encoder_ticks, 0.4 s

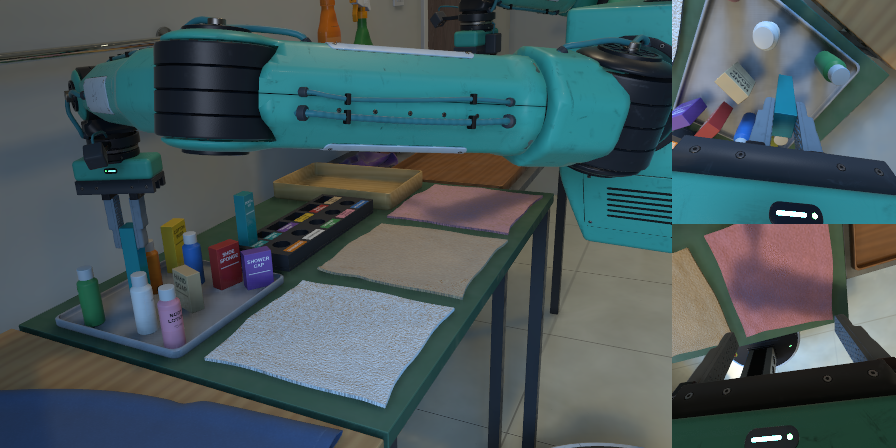R joints 114 60 -92 126 -69 98 -113, 431 -255 989, 0 0 -100, 0 -100 0, 110. L joints 104 53 -108 79 100 -85 143, 670 423 870, 0 0 -100, 87 48 0, 21. Torso joints 493. Base. Camera -68 942 1173, 55 -77 -33, -82 -57 -6
3346,2729,998,3483,1260,3160,767,110,3230,2647,821,2943,3181,1081,3677,21,493,0,0,2048

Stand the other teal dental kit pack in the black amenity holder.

3348,2729,999,3482,1262,3162,767,110,3300,2635,837,2922,3206,998,3666,18,492,0,0,2048
